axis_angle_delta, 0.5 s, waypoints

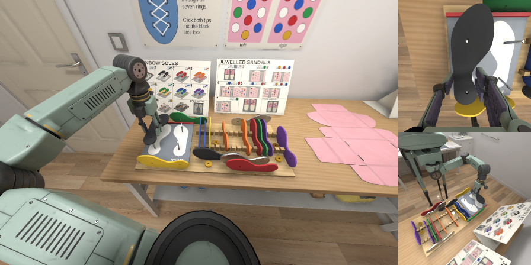R 635 225 109, 0 0 -100, -1 -100 0, 46. Base. Head 3 45. Camera 237 4 497, 71 4 -71, 5 -100 0

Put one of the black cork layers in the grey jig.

position: 0.0 0.0 -1.2; rotation: 0.05 -0.73 -0.68 0.7; gripper: 3.7
base: 0.0 0.0 0.0
